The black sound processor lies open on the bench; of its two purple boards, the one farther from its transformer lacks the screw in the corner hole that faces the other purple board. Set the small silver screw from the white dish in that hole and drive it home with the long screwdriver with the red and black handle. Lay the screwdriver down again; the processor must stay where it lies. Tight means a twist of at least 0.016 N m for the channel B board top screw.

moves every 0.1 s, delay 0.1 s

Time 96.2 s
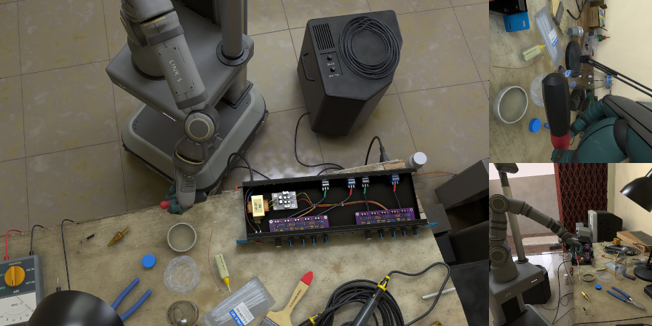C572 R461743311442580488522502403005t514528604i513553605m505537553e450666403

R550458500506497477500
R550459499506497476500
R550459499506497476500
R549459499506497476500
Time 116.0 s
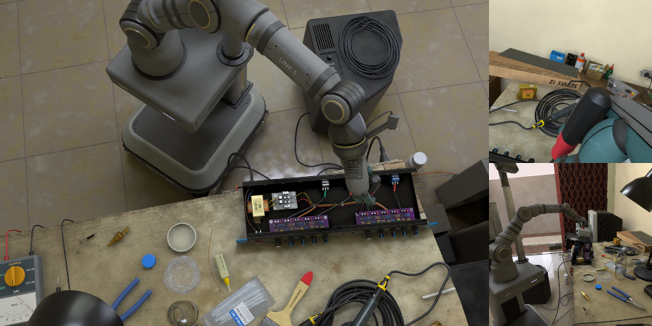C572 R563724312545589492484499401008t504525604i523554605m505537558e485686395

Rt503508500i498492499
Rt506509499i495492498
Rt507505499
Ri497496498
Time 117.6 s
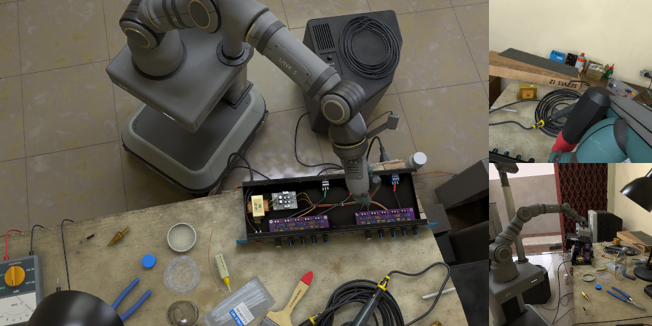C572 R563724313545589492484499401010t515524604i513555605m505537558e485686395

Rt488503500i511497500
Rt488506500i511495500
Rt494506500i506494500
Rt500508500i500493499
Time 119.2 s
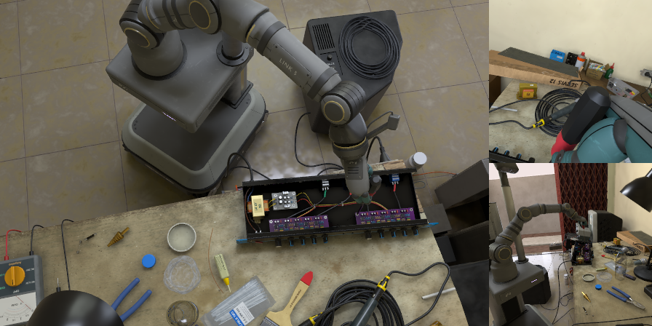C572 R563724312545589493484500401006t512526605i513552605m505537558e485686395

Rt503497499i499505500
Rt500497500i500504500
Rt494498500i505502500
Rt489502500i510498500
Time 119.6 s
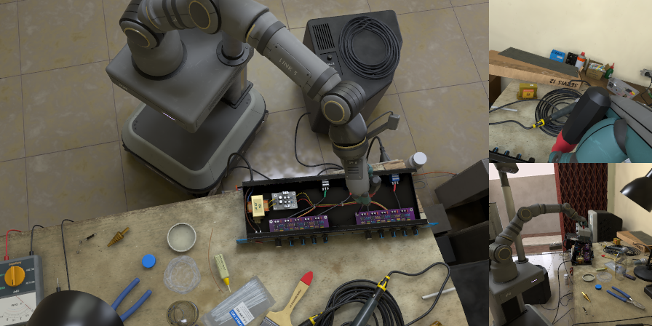C572 R563724313545589493484500401011t515523604i513556605m505537558e485686395

Rt487505500i512495500
Rt491507500i508494500
Rt498507500i502494499
Rt504508499i497492498
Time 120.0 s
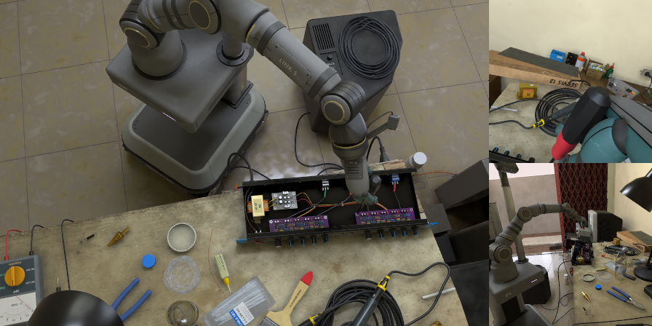C572 R563724313545589493484500401005t501527605i525552605m505537558e485686395

Rt506508499i495492498
Rt506505500i496495499
Rt506504500
Rt507504499i497496498
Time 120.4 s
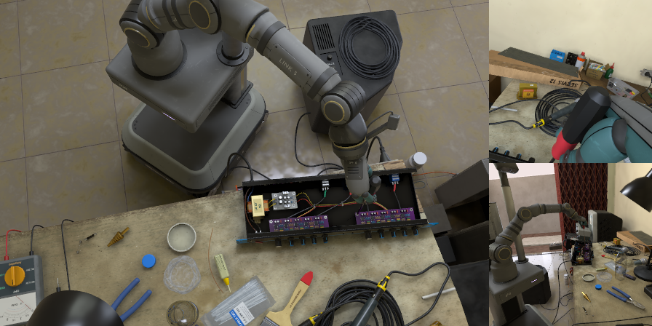C572 R563724313545589493484500401001t503530605i522549605m505537558e485686395

Rt508504498i496496498
Rt508505498i495496498
Rt509505498i495495498
Rt508507498i495495498
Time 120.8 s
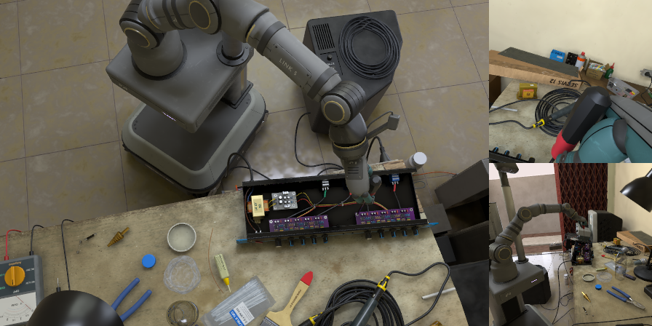C572 R563724312545589493484500401004t507527605i518551605m505537558e485686395

Rt508508498
hold
Rt504500499i499502500
Rt503497499i499505500
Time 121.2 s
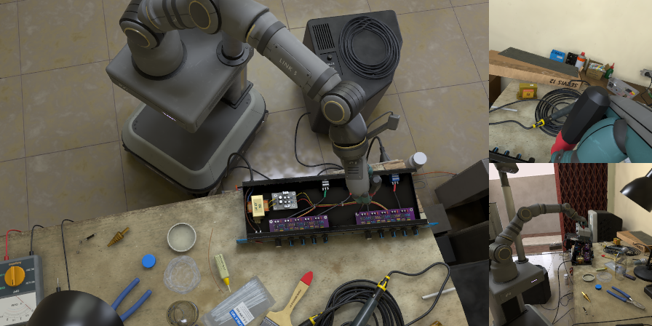C572 R563724312545589493484500401006t512526605i513552605m505537558e485686395

hold
Rt497498500i503503500
Rt491500500i508500500
Rt487504500i511497500
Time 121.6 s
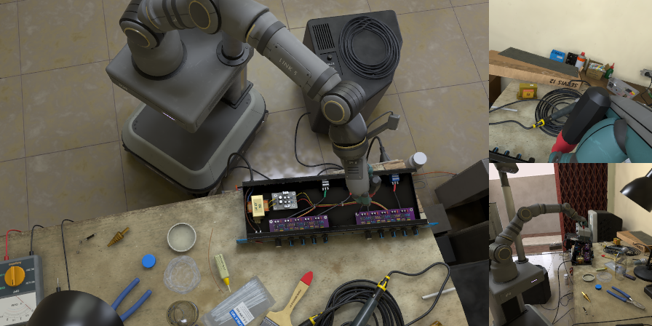C572 R563724313545589493484500401011t513523604i514557605m505537558e485686395

Rt488505500i510495500
Rt495507500i505494500
Rt502508500i499492499
Rt506509499i495491498
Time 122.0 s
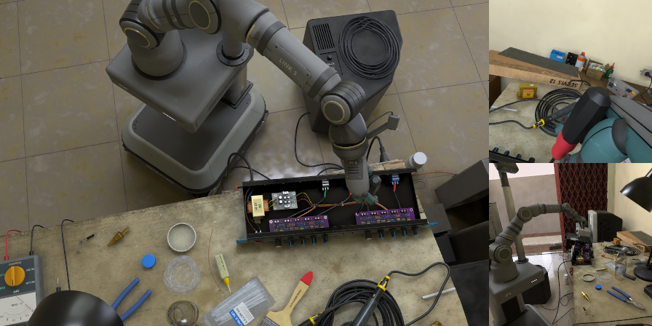C572 R563724313545589493484500401004t501528604i525551605m505537558e485686395

Rt507506500
Ri496495499
Rt507504499
Ri496496498
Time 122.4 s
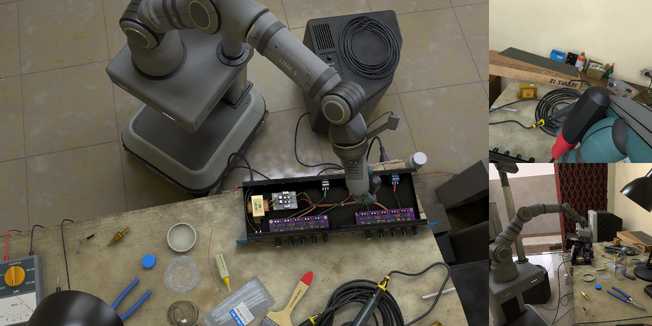C572 R563724313545589493484500401001t504530605i522550605m505537558e485686395

Rt508504498i496495498
Rt508505498i495496498
Rt509506498i495495498
Ri496495498
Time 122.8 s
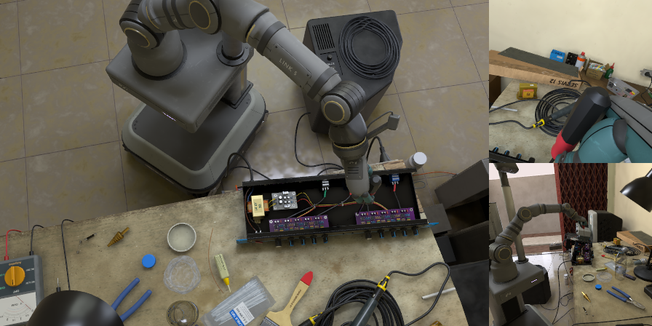C572 R563724312545589493484500401005t508527605i517551605m505537558e485686395

Rt507508498
Rt504501499i498501500
Rt504499499i499504500
Rt503497499i499505500
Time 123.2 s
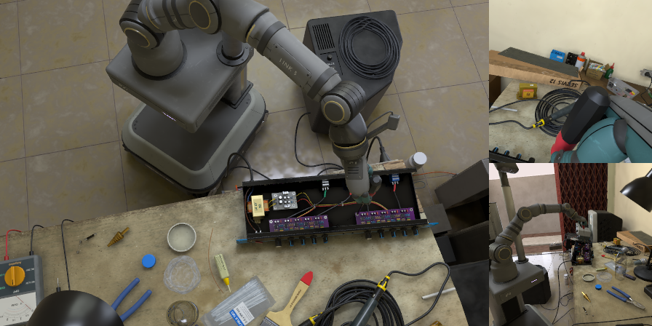C572 R563724312545589493484500401007t513525605i513552605m505537558e485686395

Rt499497500i501504500
Rt493499500i506501500
Rt488502500i510498500
Rt487505500i511495500
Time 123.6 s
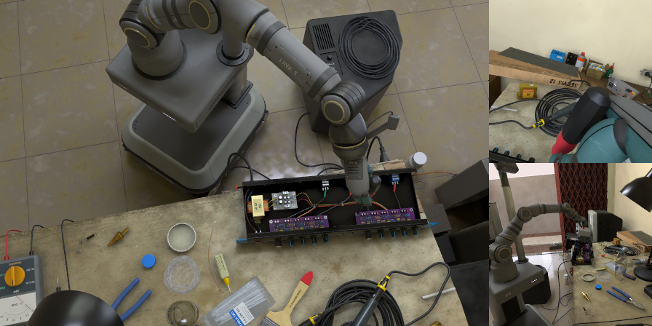C572 R563724313545589493484500401012t513523604i515557605m505537558e485686395

Rt493506500i507494500
Rt499508500i501493499
Rt505509499i497492498
Rt506508499i495492498
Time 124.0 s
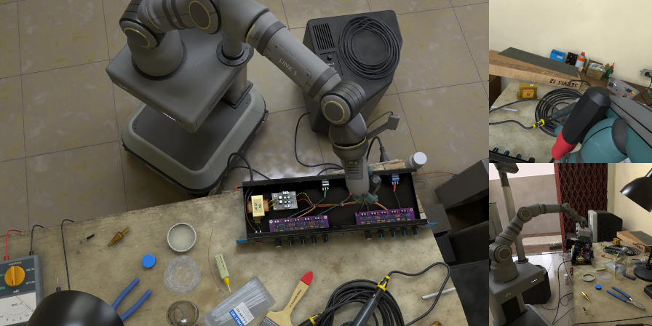C572 R563724313545589493484500401003t502528604i525551605m505537558e485686395

Rt506505500i496495499
Rt506504500
Rt507504499i496496498
Rt508504499i496496498
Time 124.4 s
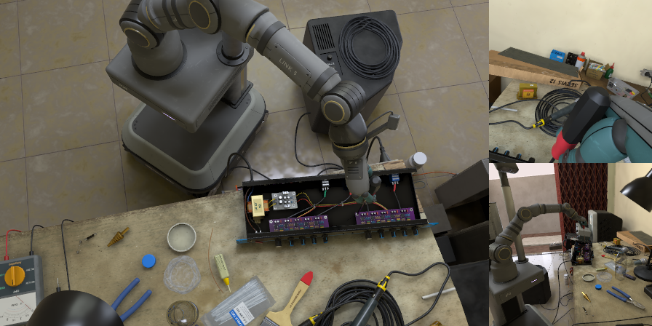C572 R563724313545589493484500401001t504530605i522550605m505537558e485686395

Rt508505498i495496498
Rt509506498i495495498
Rt509507498i496495498
Ri497494498
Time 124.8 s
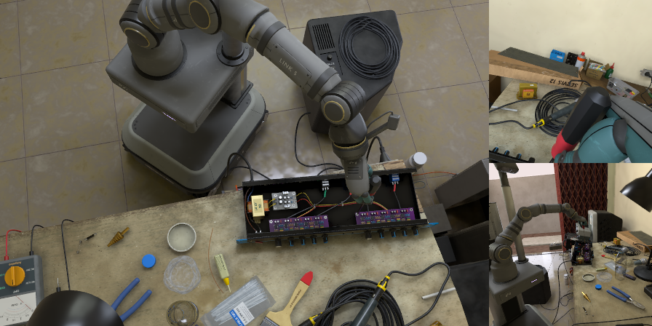C572 R563724312545589493484500401006t509526605i516552605m505537558e485686395

hold
Rt503500499i498502500
Rt503497499i499505500
Rt501497499
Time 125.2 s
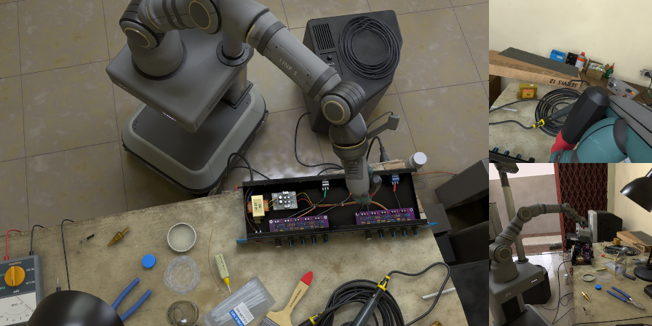C572 R563724312545589493484500401008t514525605i513553605m505537558e485686395

Rt496498500i504503500
Rt490501500i509499500
Rt487504500i512496500
Rt490506500i509494500
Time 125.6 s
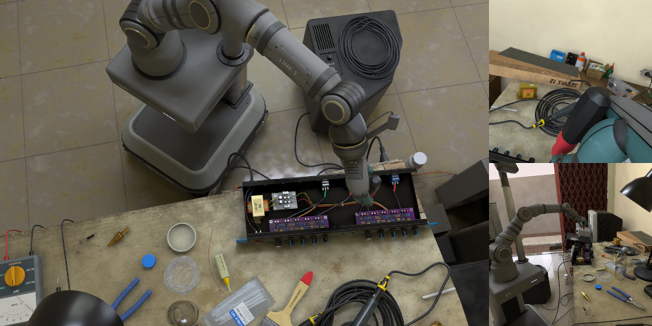C572 R563724313545589493484500401011t508524605i519556605m505537558e485686395

Rt496507499i503494499
Rt503508499i498493499
Rt506508499i495492498
Rt507505500i496494499
